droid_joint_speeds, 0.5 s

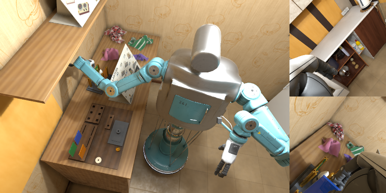R joints 28 41 100 72 -70 -89 64, -65 -745 235, -4 -1 -100, -100 -3 4, 0, tips 16 38 124, 24 52 125, 7 53 125. L joints 79 43 -50 137 66 -115 76, 376 171 473, 0 0 -100, -100 0 0, 96, tips 15 12 123, 21 -106 124, 4 -106 125. Torso joints 464. Base. Camera 722 -114 1271, -56 -14 -82, -33 94 7

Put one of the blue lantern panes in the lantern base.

[-0.01, -0.01, 0.02, -0.02, 0.01, 0.02, 0.03, 0.99, 0.000, 0.000, 0.000, 0.000, 0.000, 0.000, 0.000, 0.000, 0.000, 0.00, 0.00, 0.00, 0.00, 0.00, 0.00, 0.00, 0.00, 0.000, 0.000, 0.000, 0.000, 0.000, 0.000, 0.000, 0.000, 0.000, 0.000, 0.000, 0.000, 0.000]
